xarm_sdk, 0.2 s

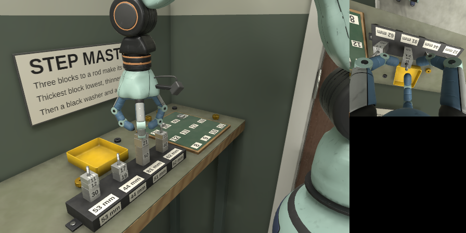R 374 111 105, 1 0 -100, 27 96 0, 40, tips 0 -28 132, 24 13 132, -24 14 132. Base. Camera 12 482 354, 54 -75 -38, -82 -58 -1
arm.set_servo_cartesian([373.8, 111.5, 104.8, 179.7, 0.3, 164.2])
arm.set_gripper_position(239)
arm.move_thumb(0.0, -28.3, 132.4)
arm.move_index(24.4, 13.4, 132.4)
arm.move_middle(-24.3, 13.7, 132.5)
base.move(0.0, 0.0, 0.0)

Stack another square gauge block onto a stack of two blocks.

arm.set_servo_cartesian([378.6, 103.8, 131.5, 180.0, -0.1, 165.0])
arm.set_gripper_position(229)
arm.move_thumb(0.0, -27.3, 132.4)
arm.move_index(23.6, 12.8, 132.3)
arm.move_middle(-23.3, 13.7, 132.4)
base.move(-0.1, 0.2, 0.0)
